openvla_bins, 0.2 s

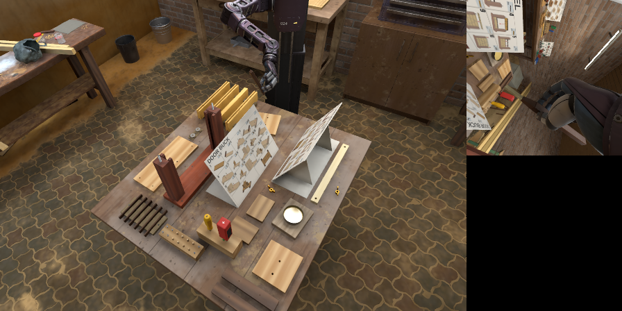R 124 -288 1261, -64 77 -4, 64 50 -58, 8, tips 10 30 103, 21 50 104, 1 52 104, -8 34 48, -16 30 49. Base. Camera 1232, -8 -64 -77

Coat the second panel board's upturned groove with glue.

127 126 137 129 129 126 0 128 128 128 128 128 128 128 128 128 128 128 128 128 128 128 128 128 128
